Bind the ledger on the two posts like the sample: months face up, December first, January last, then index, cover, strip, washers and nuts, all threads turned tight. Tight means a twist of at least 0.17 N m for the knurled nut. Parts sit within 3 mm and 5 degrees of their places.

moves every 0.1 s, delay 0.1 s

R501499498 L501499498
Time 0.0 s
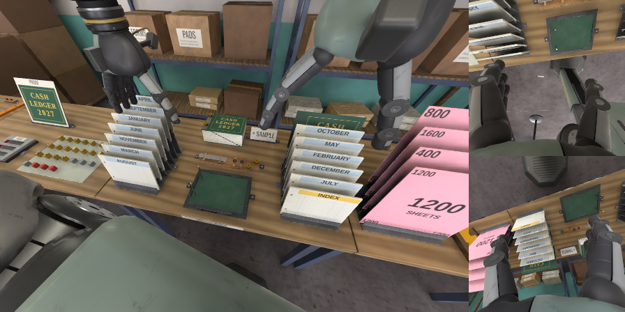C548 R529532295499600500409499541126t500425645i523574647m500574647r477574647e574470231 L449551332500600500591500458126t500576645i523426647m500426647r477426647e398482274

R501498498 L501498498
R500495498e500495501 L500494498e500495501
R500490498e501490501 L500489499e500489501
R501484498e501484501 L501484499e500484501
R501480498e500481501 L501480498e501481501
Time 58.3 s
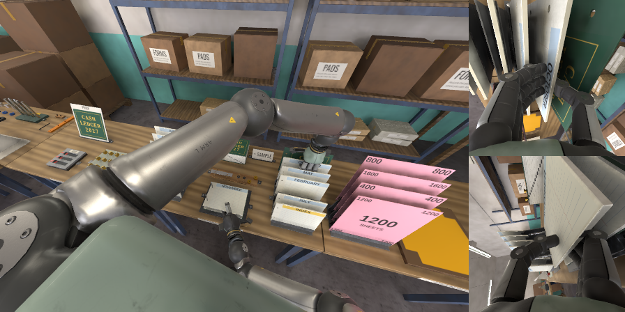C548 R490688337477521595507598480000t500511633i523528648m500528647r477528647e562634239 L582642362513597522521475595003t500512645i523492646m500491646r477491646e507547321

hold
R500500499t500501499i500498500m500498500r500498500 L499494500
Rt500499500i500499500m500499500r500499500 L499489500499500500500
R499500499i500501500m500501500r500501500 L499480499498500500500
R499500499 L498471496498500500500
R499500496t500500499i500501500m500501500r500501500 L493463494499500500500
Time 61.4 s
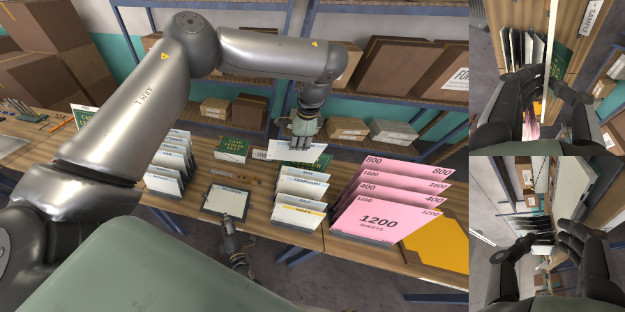C548 R491685316469512594508599490036t500473645i523526646m500526646r477526647e570635230 L558606358513599509515489598000t500509643i523491646m500491646r477491647e479520333

R512482491513489501500 L461502483482492498500
R513483492513489501500 L461502483483492498500
R513483491512489501500 L461502483483492498500
R512482490512489501500 L461502483482492498500
R512482491513489502500 L461503483482492499500t500483491i500516492
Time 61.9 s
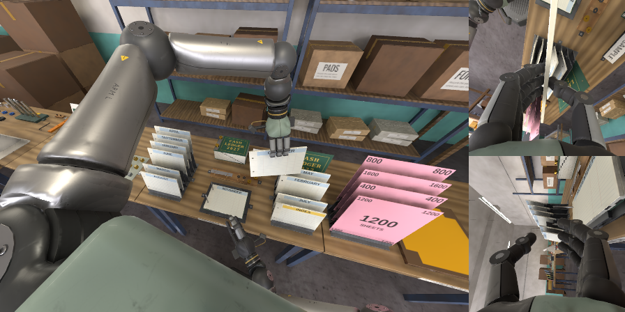C548 R498675311450491586506599513036t500473645i523526646m500526646r477526647e583631232 L537608349518596480499520598000t500509643i523492646m500491646r477491647e456524340

R512483492513489502500 L462505483483492499500
R513483492513489501500 L462509483483492498500
R513482491512489501500 L461513483482492498500
R513482491512489501500e512493501 L462515483482492498500
R512482492513489501500 L462516483483492498500
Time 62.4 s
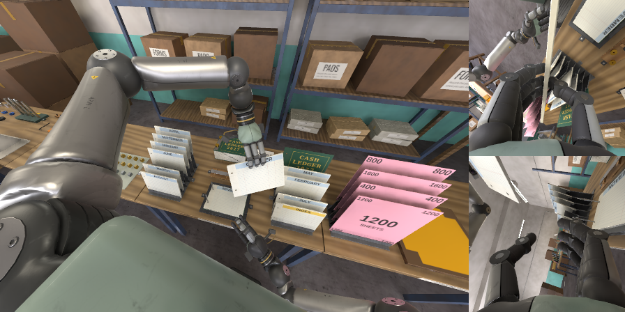C548 R504665307434472570499593536036t500473645i523526646m500526646r477526647e592627235 L517612340526585454486551585000t500509643i523492646m500491646r477491647e432536343

R513483492512489501500 L461518482483492498500
R510485492510490501500 L463518483483493498500
R508488494508493501500e505498500 L464517484484493498500
R506492496506496501500e503500496 L467515485485493498500t500484492m500516492r500516492e473514488
R504495497504497501500e501501496 L474512487488494499500
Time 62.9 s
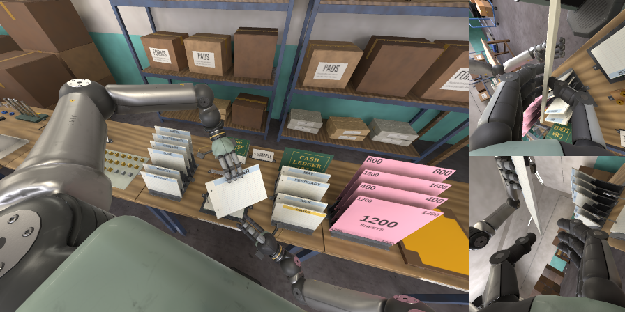C548 R510657303424460551490585551036t500473645i523526646m500526646r477526647e597624236 L496622331537566435478575563000t500509643i523492646m500491646r477491647e410549337

L485507491493497500500
R501499499500500500500 L493503494496499500500
hold
hold
L501499499
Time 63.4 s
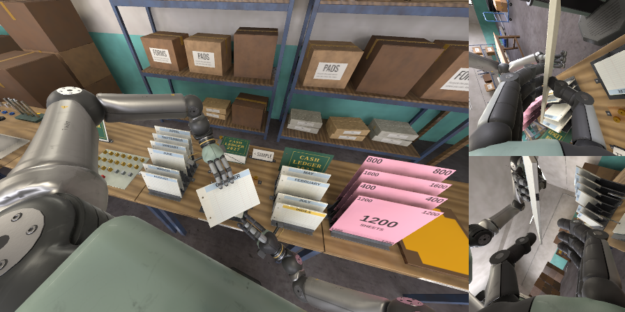C548 R510657303423459549489584553036t500473645i523526646m500526646r477526647e597624236 L490625328541559430475581554000t500509643i523492646m500492646r477491646e404552334

hold
R497495500
R494487504500500499500
R491478510
R488470517501500498500 Lt500484493i500516491
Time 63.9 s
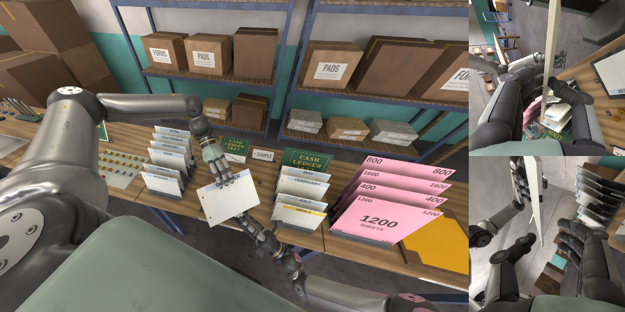C548 R508653304423460549490584553036t500473645i523526646m500526646r477526647e599622237 L490625328541559430476581554000t500509643i523492646m500492646r477491646e404552334

R488468518
R491471514
R495479507
R499488502
R501495499
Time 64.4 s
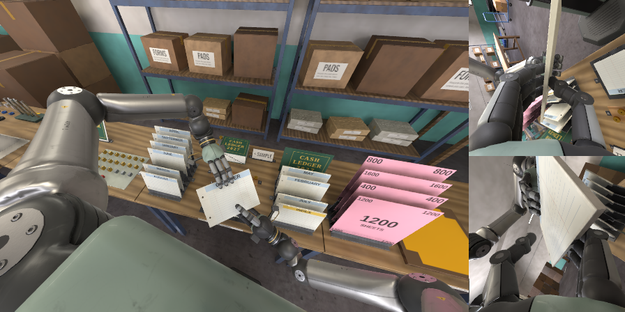C548 R503639312422460549491584553036t500473645i523526646m500526646r477526647e604614246 L490625328541559430476581554000t500510643i523493646m500492646r477491646e404552334

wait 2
R500499499
R500499499
Rt500515499i500499500m500498500r500499500
Rt500524492
Rt500525490m500499500
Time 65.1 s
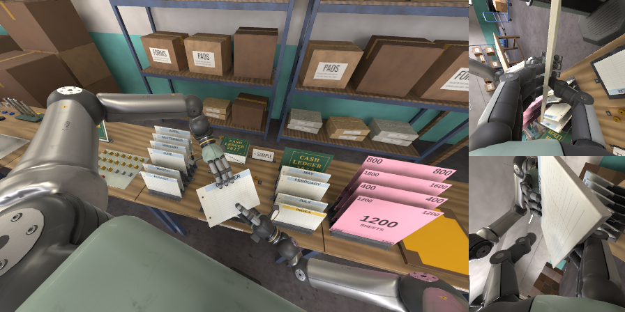C548 R503639312422460549491584553034t500474645i523526646m500526646r477526647e604614246 L490625328541559430476581554000t500510643i523493646m500492646r477491646e404552334

Rt500523488
Rt500520489
Rt500517491
Rt500513493
Rt500512494r500499500
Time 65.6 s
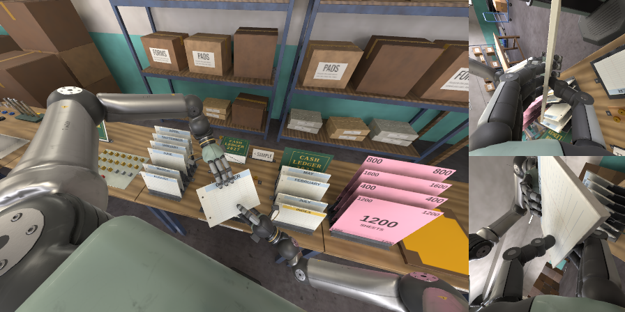C548 R503639312422460549491584553001t500506632i523525646m500525646r477525647e604614246 L490625328541559430476581554000t500510643i523493646m500492646r477491646e404552334

Rt500512494i500498500m500498500r500497499
Rt500512496i500496500m500495500r500494499
Rt500513491i500494500m500492499r500491498
Rt500514487i500490499m500488498r500486497
Rt500509492i500487498m500486497
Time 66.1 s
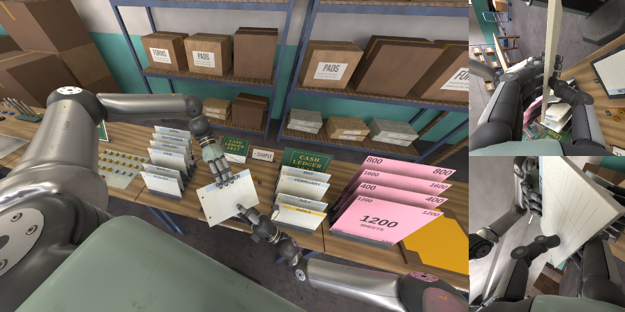C548 R503639312422460549491584554000t500512633i523529648m500529648r477530648e604614246 L490625328541559430475581554000t500510644i523492646m500492646r477492646e404552334

L501499497t500492497i500508496m500508496r500508496
R501500498 L501500497t500499500i500501500m500500501r500499500
R501502496 L502502496t500501500i500499500m500499500
R502503495 L503504494r500499500
R502504494 L502502495t500500499i500499499m500499499r500499499
R503505493 L500498499t500501500r500499500
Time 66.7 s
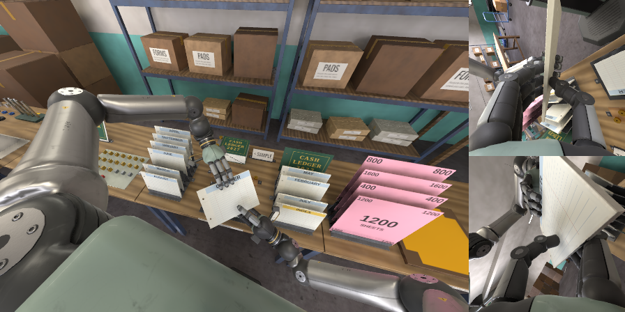C548 R504640311423460549491584553000t500511633i523528648m500528648r477528648e604614245 L491626327541559430476581554004t500512644i523491646m500491647r477491646e404553334

R502508493499501500500 L496493505501500500500t500504500i500495500m500495500r500495500
R501510496497503500500 L491487512502500500500t500508500i500492500m500492500r500492500
R498510502494506500500 L485486519506501499500t500509500i500493501
R494511509491509500500 L479489523511503499500t500506500r500495500
R491512514488511500500 L473493527514504499500t500502501i500498501e496478496
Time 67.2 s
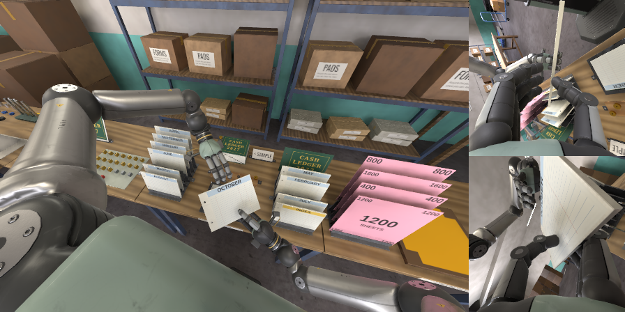C548 R504645310425463555493587550000t500510633i523527648m500527648r477527647e603617242 L487622333541562433476578557016t500518644i523484646m500484646r477484646e402550333

R490512516487513500500 L469496529517505499500e494478494
R490512517486513499500e487508500 L468497530518505498500i500499500e491484492
R489513516486513499500e487509502 L468498530518505499500t500499500
R490512517486513500500 L468497531519505499500
R490511517486513500500 L469497529519506499500
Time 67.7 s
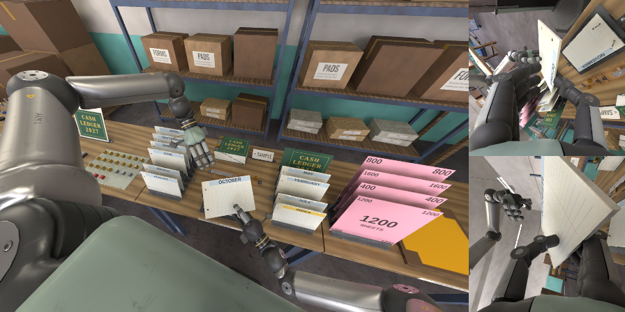C548 R499653320440480578503596528000t500511633i523527648m500527648r477528647e596622241 L470621350538578451484558580020t500520645i523482647m500482646r477482646e397541329

R490511517486513499500 L469498529518505499500
R489512517487513499500 L469498529518505499500m500499500
R489512518487513500500 L468498530518505498500
R489512517486513500500 L468498530518505498500
R491512515488511500500 L468500530518505500500
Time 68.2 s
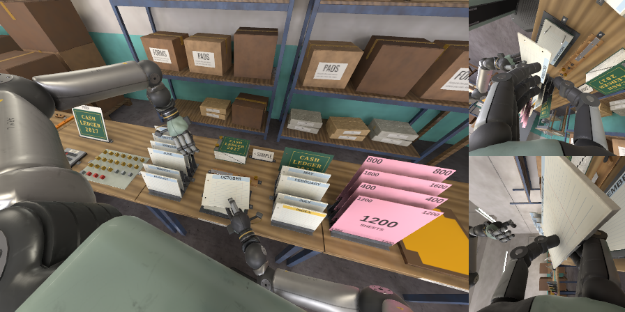C548 R494660331461502592507600501000t500511633i523528648m500528648r477528647e584628241 L453620368537590476495528596021t500520645i523482647m500482646r477482646e388541322

R493513513490510500500 L468502531517506503500
R496513508493507500500 L471503528514505505500
R498512503496503500500 L477504523511504506500
R501509500 L485503515507503505500
R501505499 L494500505
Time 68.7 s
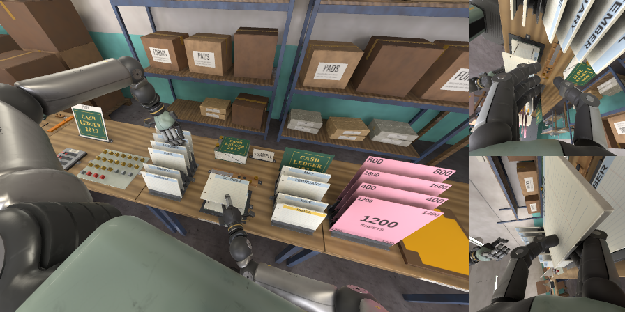C548 R491668337476517595506598484000t500510634i523527648m500527648r477527647e574631241 L436622385532595498504500600021t500520645i523482647m500482646r477482646e385542318

hold
hold
L501499498
hold
hold
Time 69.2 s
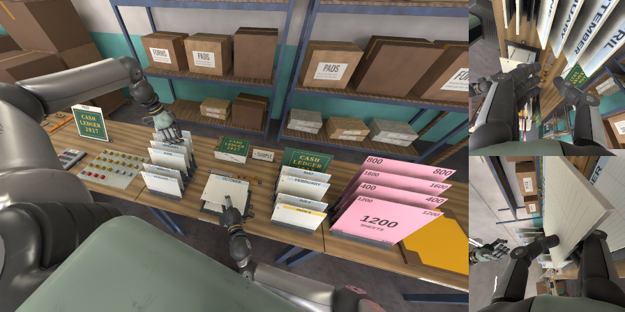C548 R491670337476518595506598483000t500511634i523527648m500527648r477527647e573632241 L434623387530596500505498600021t500520645i523482647m500482646r477482646e385542318

hold
hold
R501499498 L502498498
R502499498 L503498498
L502498498
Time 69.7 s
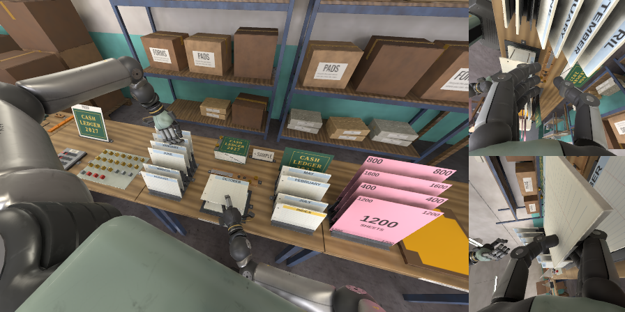C548 R491670337476518595506598483000t500510634i523527648m500527648r477527647e573632241 L435623387530596500505498600021t500520645i523482647m500482646r477482646e385542318

hold
hold
R500501499500501499500 L495500504503501501500
R500503499 L488501511505502503500
R500504499 L478503520508504506500
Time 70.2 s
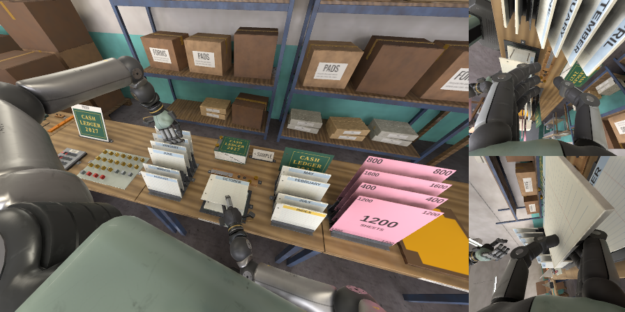C548 R491670337476518595506598483000t500511634i523527648m500527648r477527647e572632241 L434623388529596501506497600021t500520645i523482647m500482646r477482646e385542318

R501503499499500500500 L471504528511506508500e505494504
R501501499 L468506531512506509500e505495504
R501500498 L470505530512505509500e504500504
L476507523510504508500e502506503
L484506515507503505500e501507502
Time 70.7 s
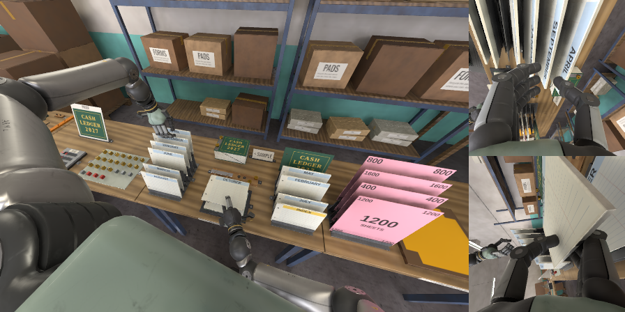C548 R491672337477519595507598482000t500510634i523527648m500527648r477527647e572632241 L419626403517597517517480597021t500520645i523482647m500482646r477482646e387541320

L490505507504502503500e500506501
L496502502
L500500500501500500500
L501499499
hold
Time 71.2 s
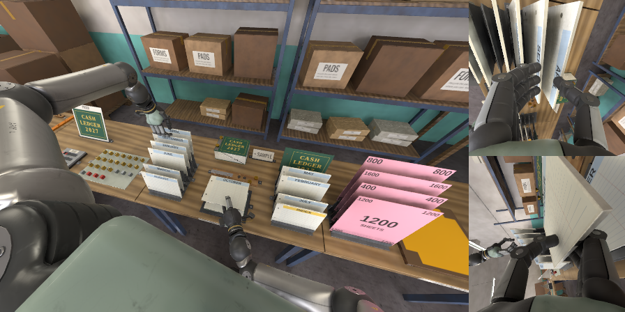C548 R492672337477519595507598482000t500510634i523527648m500527648r477527647e572632241 L414629408513596523521475594021t500520645i523482647m500482646r477482646e387544320

hold
hold
R500499499 L501504497
R500500500 L501511496
R500501500 L500516495
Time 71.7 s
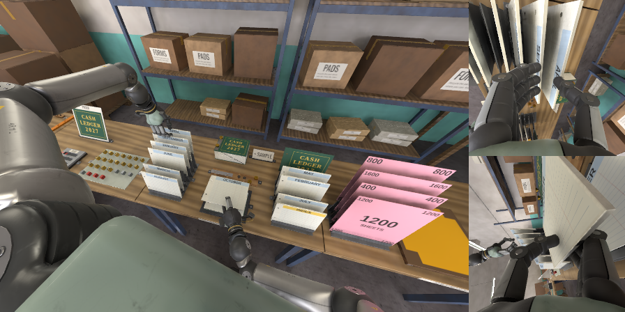C548 R491672337477519595507598482000t500511633i523527648m500527648r477527647e572632241 L414630408513596523521474594021t500520645i523482647m500482646r477482646e387544320

R500502499500500500500 L500519495501500500500
R500503499 L500519495
R501503499 L500517495
R501503498 L500510496
R501503498 L500505497
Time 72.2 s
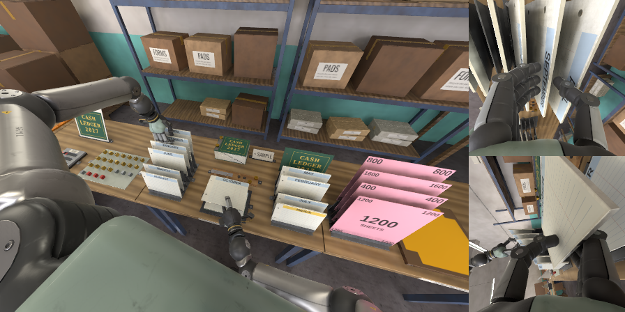C548 R491674338477520595507598482000t500510634i523527648m500527648r477527647e571632241 L414640406513596524521474594021t500520645i523482647m500482646r477482646e386547320

hold
Li500497501
Li500496501m500499501
Li500495501
R500500499 Lt500498500i500498501m500500501r500501500
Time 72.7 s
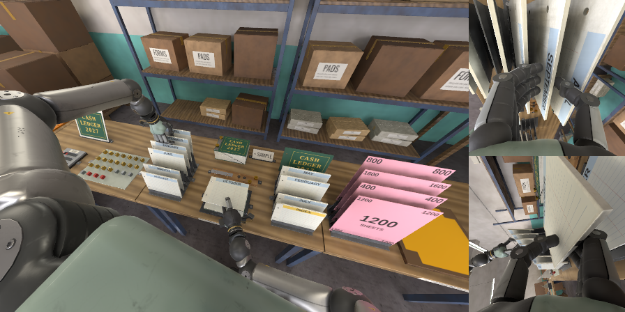C548 R491675338477520595507598482000t500511634i523527648m500527648r477527647e570632241 L413641407513596524521474594020t500520645i523485646m500483646r477482646e386548320

R500503499 Lt500495500i500502501m500503500r500504500
R500508499 Lm500504500
R500513499 Lt500495500i500502501m500504500r500504500
R500517499 Lt500495500i500503501m500504500r500504500
R500518498 Lt500495500i500503501m500504500r500504500
